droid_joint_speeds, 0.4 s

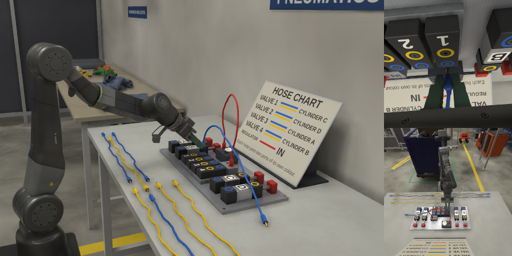R joints -16 17 97 -30 24 39, 618 56 90, 72 -1 -70, 0 100 -1, 13. Torso joints 282. Base. Camera 69 -1106 551, 39 87 -30, 92 -40 2

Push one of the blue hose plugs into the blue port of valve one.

[0.01, 0.04, 0.10, -0.23, -0.11, 0.22, 1.00, 0.000, 0.000, 0.000, 0.000]
